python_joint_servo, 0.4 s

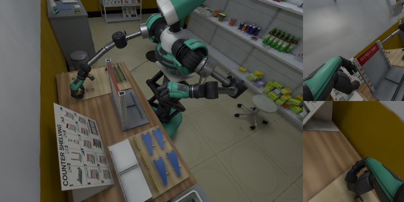R joints 78 20 -92 44 83 -32 1, 700 -129 769, 3 2 -100, 91 41 4, 28, tips 15 25 125, 24 68 125, 6 68 126, -10 40 66, -22 39 59. L joints 123 138 -93 135 131 -61 -35, 305 351 1097, 35 -40 -85, -75 43 -51, 24, tips 15 -27 124, 24 -66 126, 6 -66 125, -10 -40 66, -22 -39 60. Torso joints 245. Base. Camera 598 728 1582, -35 -56 -75, -89 44 9
right.servo_j([1.360, 0.357, -1.608, 0.774, 1.444, -0.558, 0.025])
right.gripper.move(0.028)
right.move_thumb(0.015, 0.025, 0.125)
right.move_index(0.024, 0.068, 0.125)
right.move_middle(0.006, 0.068, 0.126)
right.move_ring(-0.010, 0.040, 0.066)
right.move_little(-0.022, 0.039, 0.059)
left.servo_j([2.155, 2.409, -1.628, 2.354, 2.292, -1.068, -0.605])
left.gripper.move(0.024)
left.move_thumb(0.015, -0.027, 0.124)
left.move_index(0.024, -0.066, 0.126)
left.move_middle(0.006, -0.066, 0.125)
left.move_ring(-0.010, -0.040, 0.066)
left.move_little(-0.022, -0.039, 0.060)
torso.move(0.245)
base.move(0.000, 0.000, 0.000)

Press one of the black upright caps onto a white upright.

right.servo_j([1.359, 0.355, -1.607, 0.771, 1.445, -0.557, 0.023])
right.gripper.move(0.009)
right.move_thumb(0.019, 0.063, 0.109)
right.move_index(0.022, 0.051, 0.120)
right.move_middle(0.005, 0.050, 0.118)
right.move_ring(-0.010, 0.040, 0.063)
right.move_little(-0.021, 0.039, 0.056)
left.move_ring(-0.010, -0.040, 0.065)
left.move_little(-0.021, -0.039, 0.060)
